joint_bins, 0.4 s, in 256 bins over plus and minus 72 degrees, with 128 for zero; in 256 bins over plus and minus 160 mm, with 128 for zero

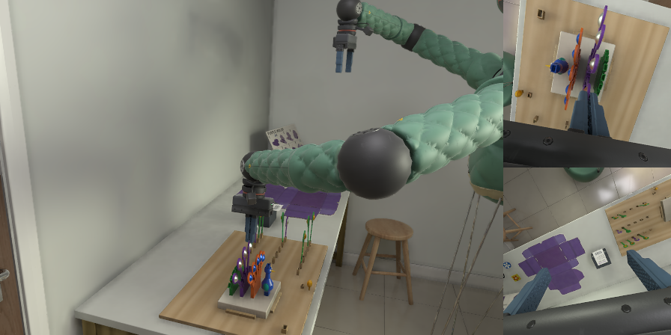R joints 115 42 -90 116 -67 96 -105, 633 -107 663, 0 0 -100, 0 100 0, 110. L joints 68 65 -87 106 70 -83 -35, 698 453 191, -3 15 -99, 98 19 0, 2. Torso joints 859. Camera 198 1366 688, 46 -84 -26, -87 -49 3

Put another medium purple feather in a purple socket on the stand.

128 128 128 128 128 128 128 255 128 128 128 128 128 128 128 44 128
